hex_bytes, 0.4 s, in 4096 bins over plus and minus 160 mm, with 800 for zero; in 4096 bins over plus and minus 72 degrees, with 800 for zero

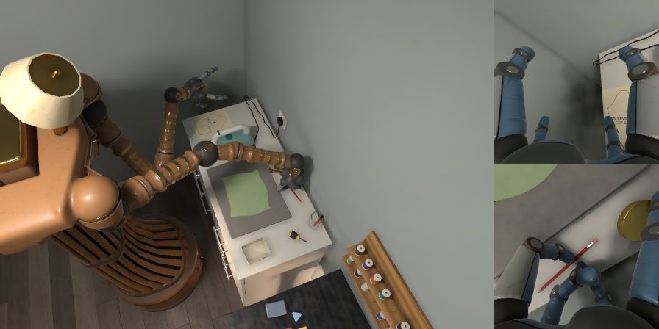R 208 1585 852, 0 99 11, 85 -6 52, 13, tips 0 -19 162, 147 0 157, 0 13 163, 26 0 114. L -217 1355 1338, 55 50 67, 77 0 -64, 195, tips 0 110 179, 110 0 179, 0 -110 179, -110 0 179. Camera 1586, -1 85 53, 100 1 0

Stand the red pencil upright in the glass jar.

7FF800800800800800F528008008008008008008007C6803800800800800800800800800800000800800800800800800800800800800800800
